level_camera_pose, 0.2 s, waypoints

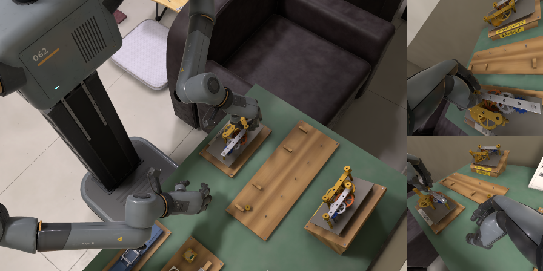R -102 1095 420, 7 74 67, 95 16 -28, 30, tips 17 23 123, 26 70 125, 6 70 125, -15 71 121. L 54 1064 597, 4 100 0, -100 4 -3, 8, tips 16 -33 123, 24 -57 123, 6 -58 124, -14 -43 56. Base. Camera 1158, -6 88 47, 100 7 0
R475774355507574567595516472030t500500500i500500500m500500500r500500500 L514766399504600500400504497008t500500500i500500500m500500500r500500500 B500500500

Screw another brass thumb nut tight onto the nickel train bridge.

R475774355507574567595516473030m500499500 L514766399504600499405504532000t501490497i500504499m500506498r500501500
